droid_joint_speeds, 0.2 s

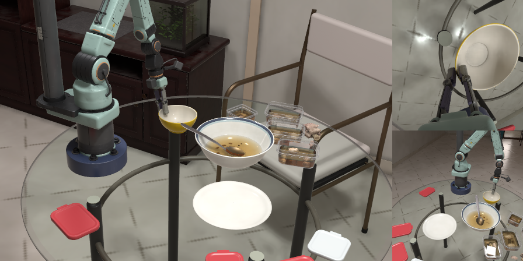R joints 4 33 5 135 17 14 7, 261 -61 817, -4 -23 -97, -17 -96 24, 8. Camera -1059 -863 1641, 77 40 -50, 47 -88 3

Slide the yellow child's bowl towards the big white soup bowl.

[0.25, 0.19, -0.20, -0.42, -0.09, 0.13, -0.45, 1.00]
